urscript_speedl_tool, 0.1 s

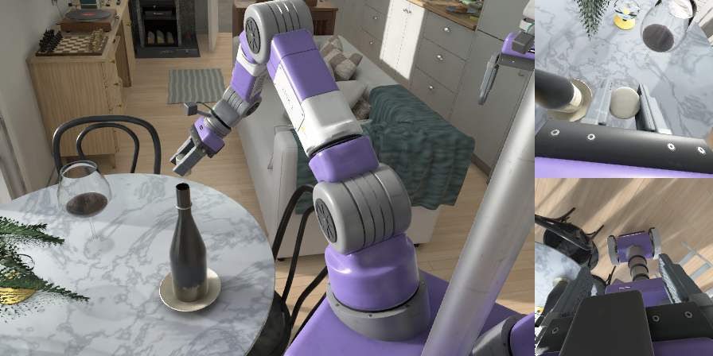R 481 308 758, 0 100 0, 83 0 -56, 94. L -191 550 883, -67 71 -23, -33 -1 94, 35. Camera 835, 2 55 84, 100 -4 0

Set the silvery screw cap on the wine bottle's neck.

speedl(in_tool([0.000, 0.000, 0.000, 0.00, 0.00, 0.00]), a=5) # right
rq_move(0) # right
speedl(in_tool([0.092, -0.180, -0.112, 0.37, -0.04, -0.38]), a=5) # left
rq_move(255) # left
